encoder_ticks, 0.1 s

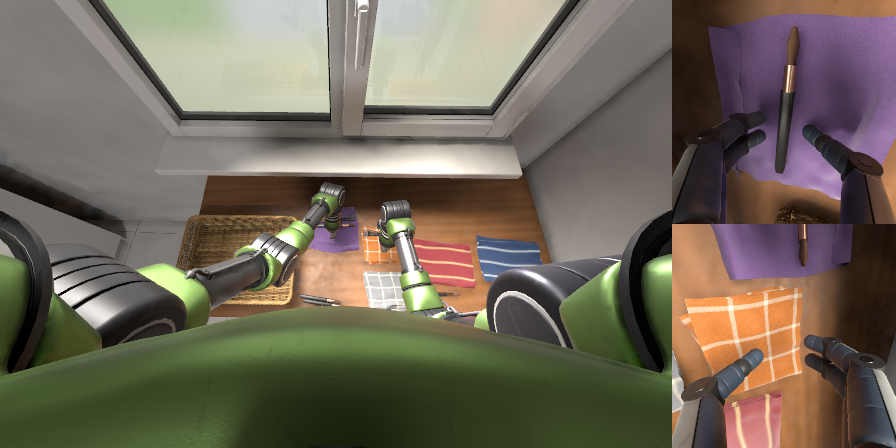R joints -7 -9 91 2 -102 7, 405 -180 84, 34 0 -94, 94 0 34, 44, tips 0 -32 145, 12 30 147, -12 30 147. L joints -27 19 46 12 -90 25, 468 12 27, 22 0 -97, -97 0 -22, 39, tips 0 29 146, 12 -28 147, -12 -27 147. Torso joints 786. Base. Head 0 69. Camera 90 -1 1016, 36 0 -93, 0 -100 0
1963,1950,3083,2076,886,2130,44,0,-32,145,12,30,147,-12,30,147,1738,2267,2576,2184,1025,2330,39,0,29,146,12,-28,147,-12,-27,147,786,0,0,2048,2048,2830

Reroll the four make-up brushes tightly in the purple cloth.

1956,1955,3072,2078,893,2137,60,0,-39,145,12,38,146,-12,38,147,1737,2228,2677,2182,971,2344,60,0,39,145,12,-38,146,-12,-38,147,786,0,0,2048,2047,2830
